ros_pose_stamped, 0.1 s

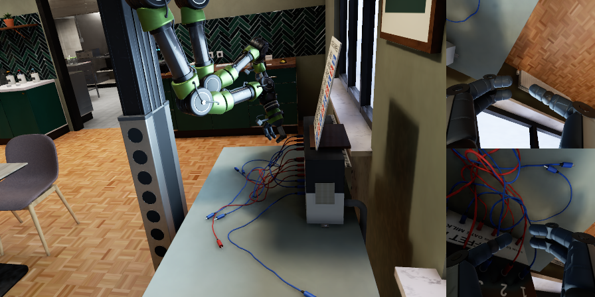R 397 115 174, -3 16 -99, -63 76 14, 24, tips 0 -21 129, 12 20 130, -12 20 131. L 316 540 320, 15 5 -99, -46 89 -2, 24, tips 0 21 130, 12 -20 130, -12 -20 130. Base. Camera 510 -1214 679, -24 90 -36, 97 21 -11
right_pose: {position: {x: 0.3971, y: 0.1147, z: 0.1741}, orientation: {x: -0.335, y: 0.939, z: 0.082, w: 0.014}}
right_gripper: {position: 0.0244}
right_thumb: {thumb_x: 0.0000, thumb_y: -0.0211, thumb_z: 0.1293}
right_index: {index_x: 0.0115, index_y: 0.0203, index_z: 0.1304}
right_middle: {middle_x: -0.0115, middle_y: 0.0204, middle_z: 0.1309}
left_pose: {position: {x: 0.3163, y: 0.5403, z: 0.3198}, orientation: {x: -0.239, y: 0.968, z: 0.008, w: 0.078}}
left_gripper: {position: 0.0239}
left_thumb: {thumb_x: 0.0000, thumb_y: 0.0211, thumb_z: 0.1295}
left_index: {index_x: 0.0115, index_y: -0.0199, index_z: 0.1304}
left_middle: {middle_x: -0.0115, middle_y: -0.0200, middle_z: 0.1304}
base: {forward: 0.0000, left: 0.0000, turn_left: 0.000}

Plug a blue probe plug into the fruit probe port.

right_pose: {position: {x: 0.3436, y: 0.1254, z: 0.1505}, orientation: {x: -0.538, y: 0.839, z: 0.079, w: 0.007}}
right_gripper: {position: 0.0245}
right_thumb: {thumb_x: 0.0000, thumb_y: -0.0211, thumb_z: 0.1296}
right_index: {index_x: 0.0115, index_y: 0.0204, index_z: 0.1303}
right_middle: {middle_x: -0.0115, middle_y: 0.0205, middle_z: 0.1308}
left_pose: {position: {x: 0.3162, y: 0.5402, z: 0.3199}, orientation: {x: -0.239, y: 0.968, z: 0.009, w: 0.078}}
left_gripper: {position: 0.0241}
left_thumb: {thumb_x: 0.0000, thumb_y: 0.0214, thumb_z: 0.1296}
left_index: {index_x: 0.0115, index_y: -0.0192, index_z: 0.1303}
left_middle: {middle_x: -0.0115, middle_y: -0.0203, middle_z: 0.1304}
base: {forward: 0.0002, left: 0.0000, turn_left: 0.000}
